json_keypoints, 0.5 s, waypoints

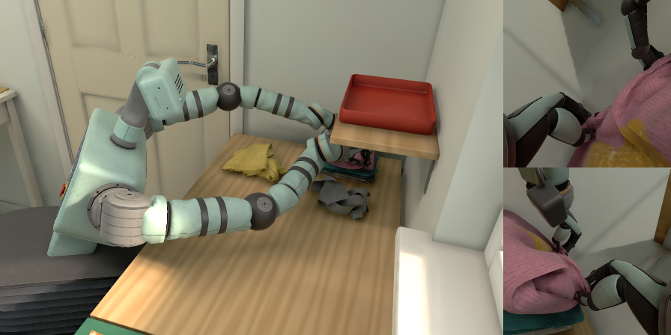R 852 55 68, 52 16 -84, 80 25 54, 0, tips 18 36 103, 19 50 106, 3 46 104. L 916 169 69, 54 -8 -84, -83 12 -54, 2, tips 8 -33 103, 18 -47 105, 3 -48 106. Base. Camera 280 -977 723, 18 84 -52, 98 -20 2
{"right": {"points": [790.0, 35.4, 168.9, 844.1, 52.5, 62.7, 860.2, 57.4, 73.5], "thumb": [17.8, 35.7, 103.3], "index": [19.2, 49.8, 105.9], "middle": [3.1, 46.0, 104.2]}, "left": {"points": [851.3, 178.1, 169.6, 906.6, 170.2, 62.9, 924.8, 167.6, 74.7], "thumb": [8.4, -33.3, 103.2], "index": [18.0, -47.2, 105.0], "middle": [3.4, -48.3, 105.6]}, "base": [0.0, 0.0, 0.000]}

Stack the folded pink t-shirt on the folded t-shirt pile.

{"right": {"points": [793.2, 32.6, 173.2, 840.7, 47.9, 62.3, 872.1, 57.5, 84.1], "thumb": [11.7, 23.1, 104.6], "index": [17.5, 54.1, 105.2], "middle": [3.5, 53.5, 105.0]}, "left": {"points": [855.9, 176.0, 174.0, 903.8, 169.1, 62.4, 937.2, 164.4, 84.2], "thumb": [13.4, -22.9, 104.5], "index": [18.0, -55.3, 105.0], "middle": [3.3, -54.9, 105.1]}}
